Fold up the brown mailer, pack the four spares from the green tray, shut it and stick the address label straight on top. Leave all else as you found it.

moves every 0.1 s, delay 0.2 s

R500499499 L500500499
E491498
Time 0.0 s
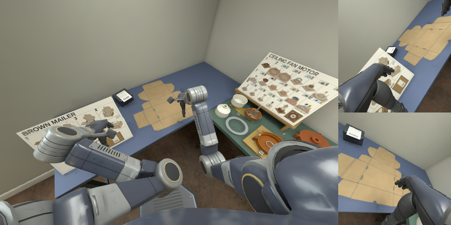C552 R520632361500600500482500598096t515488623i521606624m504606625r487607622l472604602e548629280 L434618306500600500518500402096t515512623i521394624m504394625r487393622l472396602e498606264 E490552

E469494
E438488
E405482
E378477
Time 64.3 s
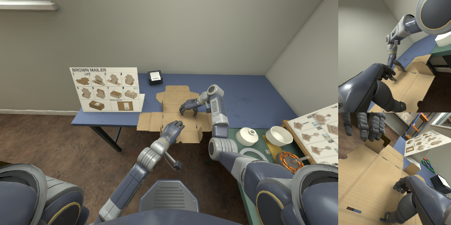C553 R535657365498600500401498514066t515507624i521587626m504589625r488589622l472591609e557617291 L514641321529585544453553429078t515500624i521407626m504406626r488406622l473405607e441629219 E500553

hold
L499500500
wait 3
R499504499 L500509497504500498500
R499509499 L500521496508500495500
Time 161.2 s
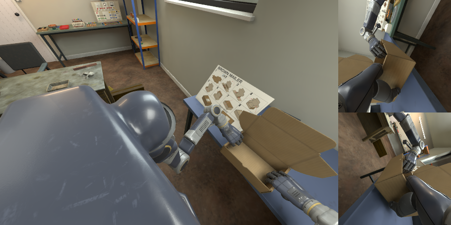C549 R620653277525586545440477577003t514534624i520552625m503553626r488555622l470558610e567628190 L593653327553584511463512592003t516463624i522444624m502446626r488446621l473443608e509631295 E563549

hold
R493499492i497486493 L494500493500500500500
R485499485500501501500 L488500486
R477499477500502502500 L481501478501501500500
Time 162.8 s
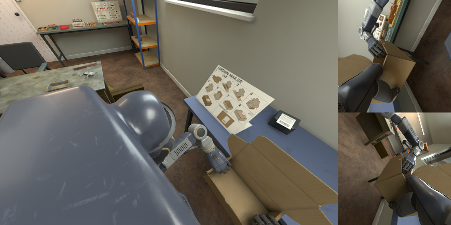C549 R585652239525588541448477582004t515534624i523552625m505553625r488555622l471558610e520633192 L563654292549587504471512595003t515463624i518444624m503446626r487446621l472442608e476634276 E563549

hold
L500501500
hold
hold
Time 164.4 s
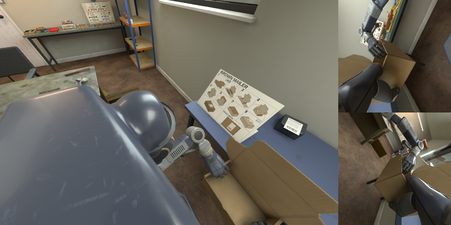C549 R582652236525588540449477583004t515534624i523552625m504553625r488555622l471558610e514632195 L560654289549587504472512595003t516463624i520444624m505446626r487446621l472442608e471633274 E563549

B499555482
B499558481
B499561480
B499564480
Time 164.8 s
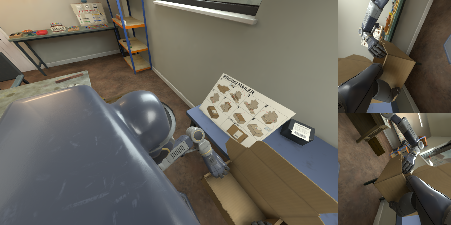C549 R582652236525588540449477583004t515534624i523552625m504553625r488555622l471558610e516632192 L560654289549587504472512595003t516463624i520444624m505446626r487446621l472442608e472633271 E563549

B499567479
B500569478
B500571477
B499572477
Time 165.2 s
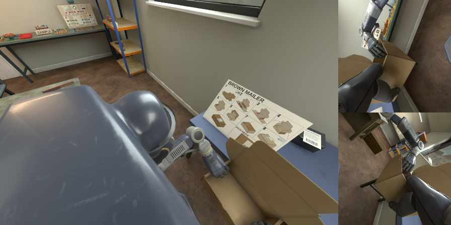C549 R582652236525588540449477583004t515534624i523552625m504553625r488555622l471558610e516632191 L560654289549587504472512595003t516463624i520444624m505446626r487446621l472442608e472633271 E563549

B499573477
R498499500501500501500 B499574477
R499499500 B499575476
B499575476
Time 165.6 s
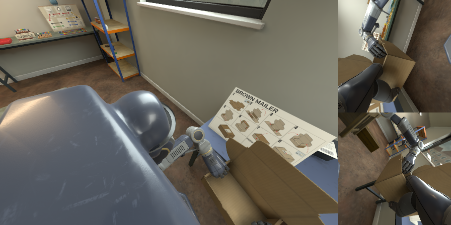C549 R582652236525588540449477583004t515534624i523552625m504553625r488555622l471558610e517632191 L561654289549587503472512595003t516463624i520444624m505446626r487446621l472442608e473633270 E563549

B499574476
L500500499501499500500 B499574477
L500500499 B499573477
B500572477
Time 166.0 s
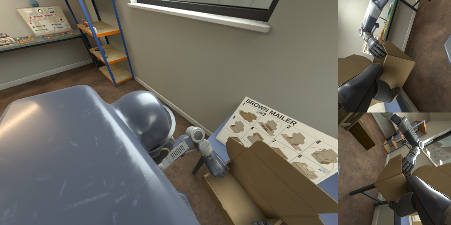C549 R582652236525588540449477583004t515534624i523552625m504553625r488555622l471558610e517632191 L561654289549587503472512595003t516463624i520444624m505446626r487446621l472442608e473633270 E563549

B500571477
B499569478
B499567479
B499565480
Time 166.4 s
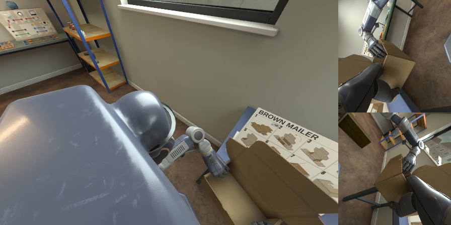C549 R582652236525588540449477583004t515534624i523552625m504553625r488555622l471558610e517632191 L560654289549587504472512595003t516463624i520444624m505446626r487446621l472442608e472633270 E563549

B499562480
B499559481
B499556482
B499552484
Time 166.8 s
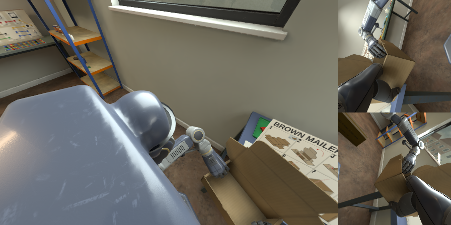C549 R582652236525588540449477583004t515534624i523552625m504553625r488555622l471558610e516632191 L561654289549587504472512595003t516463624i520444624m505446626r487446621l472442608e472633271 E563549

Lt502466482i500516492m500514493r500502500 B499548485
B500545486
B500541487
Lm503511495r501503499 B499536488
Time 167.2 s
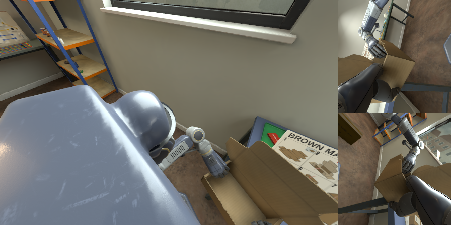C549 R582652236525588540449477583004t515534624i523552625m504553625r488555622l471558610e516632192 L561654289549587504472512595003t516463624i519444624m502446626r487446622l472442608e472633271 E563549

B499532489
B499527491
R499499498t506535483m500491495r500497499 B499522493
Li501516493m503512494 B499518495
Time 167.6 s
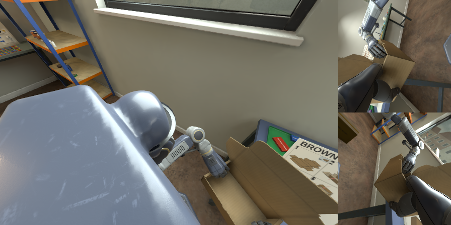C549 R582652236525588540449477583004t515534624i523552625m504553625r488555622l471558610e515632193 L560654289549587504472512595003t515463624i519444624m502446626r488446622l472442608e472633272 E563549

B500513496
B500508497
Li498514493m501513493
B501505496
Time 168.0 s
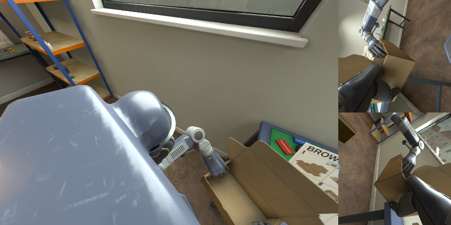C549 R582652236525588540449477583004t515534624i523552625m503553625r487555622l471558610e515632193 L561654289549587504471512595003t516463624i522444624m505446626r488446622l472442608e471633273 E563549

B502511488
Li499515494m499514493 B503519478
B504527470
B505535462
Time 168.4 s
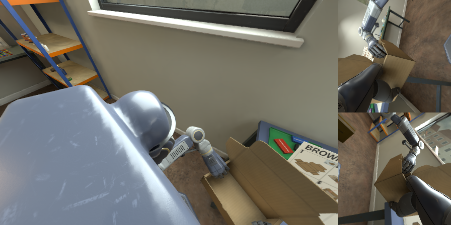C548 R582652236524588540449477583004t515534624i523552625m503553625r487555622l471558610e514632195 L560654289549587504471511595003t517463624i521444624m506446626r488446622l472442608e470633274 E563549

B507541454
B509547447
B510553441
B511557435
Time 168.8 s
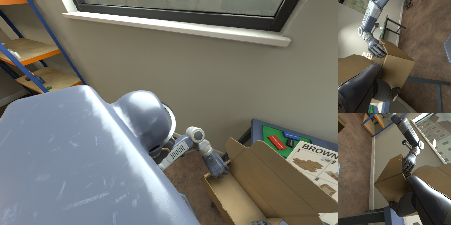C549 R582652236525588540449477583004t515534624i523552625m503553625r487555622l471558610e516632193 L561654289549587504471512595003t517463624i522444624m506446626r488446622l472442608e471633271 E563549

B512561430
B513565427
B513567424
B514568422
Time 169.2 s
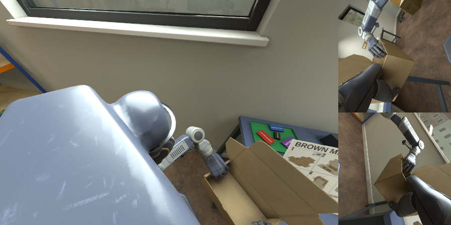C549 R582652236525588540449477583004t515534624i523552625m503553625r487555622l471558610e517632192 L561654289549587504471512595003t517463624i522444624m506446626r488446622l472442608e471633270 E563549

B515569422
B514570422
B514568423
B513566425
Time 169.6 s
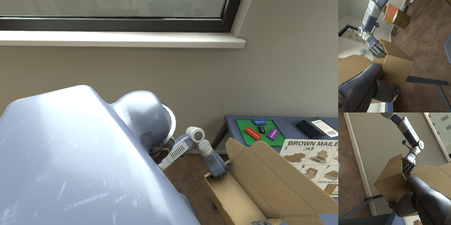C549 R582652236525588540449477583004t515534624i523552625m503553625r487555622l471558610e517632191 L561654289549587504471512595003t517463624i522444624m506446626r488446622l472442608e471633270 E563549

R500499499501501501500 B513563429
B512559433
R500499499501500501500 B511555438
B509550444
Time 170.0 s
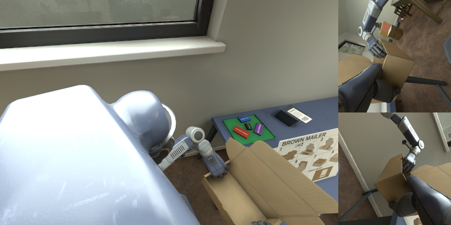C549 R582652236525588539449477583004t515534624i523552625m503553625r487555622l471558610e515632194 L561654289549587504471512595003t517463624i522444624m506446626r488446622l472442608e471632274 E563549

Rt505535483l500496499 B507544451
Lt503465482m499515492 B506537458
B505530466
B504522474
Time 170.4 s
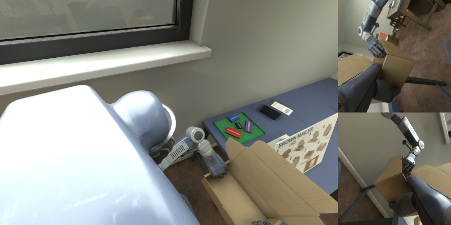C549 R582652235525589539449478583004t515534624i523552625m503553625r487555622l471558610e516632192 L561654288549587504471512595003t517463624i522444624m506446626r488446622l472442608e471632271 E563549

B502515483
R500499498 B501507492
hold
hold
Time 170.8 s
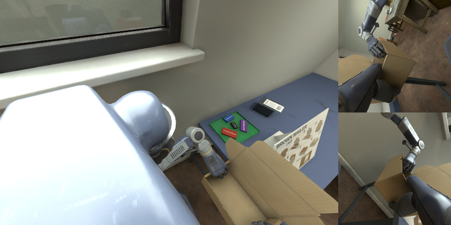C549 R582652235524589539449478583004t515534624i523552625m503553625r487555622l471558610e515632193 L561654288549587504472512595003t517463624i522444624m506446626r488446622l472442608e471632273 E563549

hold
hold
hold
R499499500499501500500 L499500500500500500500 E496501
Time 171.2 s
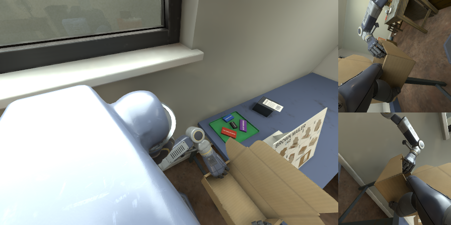C549 R582652236524589539449477583004t515534624i523552625m503553625r487555622l471558610e514632194 L560654289549587504471512595003t517463624i522444624m506446626r488446622l472442608e471633274 E563549

E478504
R499499499501500501500 E448509
R499499499502500501500 E413514
Lr501504499 E385519
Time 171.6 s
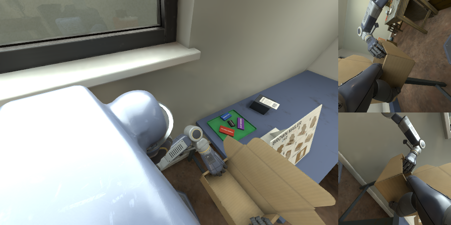C549 R582652240523589539445479581004t515534624i523552625m503553626r487555622l471558610e516632195 L558654292549587506467512594003t517463624i522444624m506446626r488446622l472442608e469632273 E560549

R499499500502501501500 E370522
E370522
E386519
R500499499 E415514
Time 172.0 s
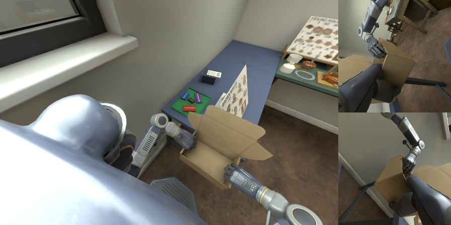C554 R569650277502589546414478546004t515534624i523552625m503553625r487555622l471558610e531630207 L523652312540587528428512568003t517463624i522444624m506446626r488447622l472442608e454631254 E533554

E451508
hold
hold
hold
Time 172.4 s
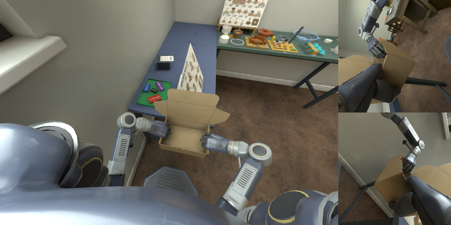C557 R549649298485589544403478513004t515534624i523552625m503553625r487555622l471558610e538629220 L494651315528587540409512539003t517463624i522444624m506446626r488447622l472442608e449630237 E512557

hold
Rt504535483m502490495r500497499
hold
R501500499t504537481i497484492 L501501500t503464481i498515493r500505498
R503504501r500496499 L503505502t503463480m499516492
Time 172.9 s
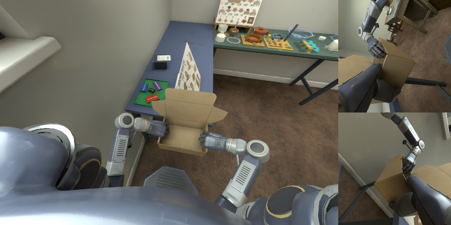C557 R548649299485589543403478511004t515534624i523552625m505553626r487555622l471558610e539629220 L493651315528587540408512537003t517463624i522444624m506446626r488447622l472442608e449630236 E512557

R507510504501501502500 L507509504501500501500
R511517507502501503500i499483491 L511515507502500501500m500514493
R513521508 L514519509502499501500m503508496
R514523509501500503500 L514520509502499502500
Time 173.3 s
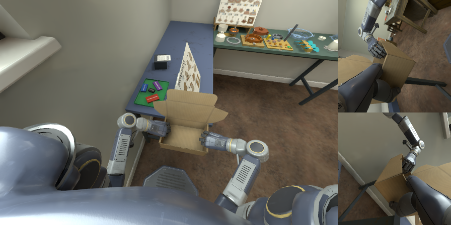C557 R550653300484588544403477512004t514534624i520552624m506553626r486555623l471558610e539630221 L495654317527587541408511538002t516463624i522444624m501447626r488447622l472442608e449630237 E512557

R513521508502500503500 L513519508m501512494r501505498
R511516506 L511515507502499501500
R507510503 L507510504
R503504501 L503504501i498516493m502511495
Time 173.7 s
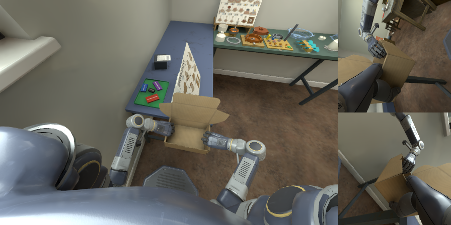C557 R556663304482587546404474511003t514534624i520552624m506553626r486555623l470558610e543631224 L501663321526587542408509538003t517463624i522444624m503446626r488447622l472442608e448631239 E512557

hold
hold
Li500517492m501512494
hold
hold
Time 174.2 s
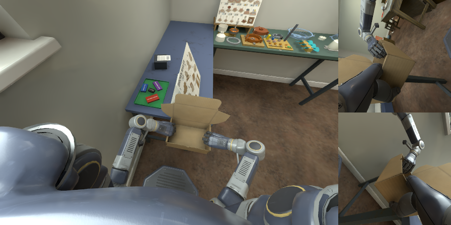C557 R557665305482587546404475511003t514534624i520552624m506553626r486555623l470558610e545631225 L502664321525587543408508538003t517463624i520444624m504446626r488447622l472442608e448631240 E512557

Lt503464480i498515493m502511495
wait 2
L500501499m501512494
R500505498e499506500 L500507499e500506500
R500513498e499515500 L500515499e500515500
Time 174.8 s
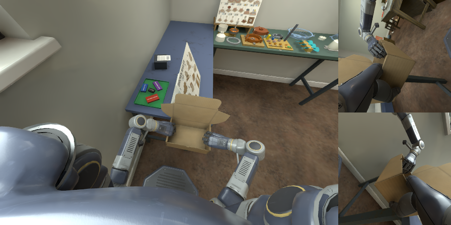C557 R557665305482587546404475511003t514534624i520552624m506553626r486555623l470558610e545631225 L502664322525587543408508538003t517463624i522444624m504446626r488447622l472442608e448631240 E512557

R499521499e500521500 L500522500e500521500
R499524500e500522500 L500525500e500521499
R500524499m499490495r501495498e500521500 L500525500e499521499
R500521498e500521500 L500522499e499520499
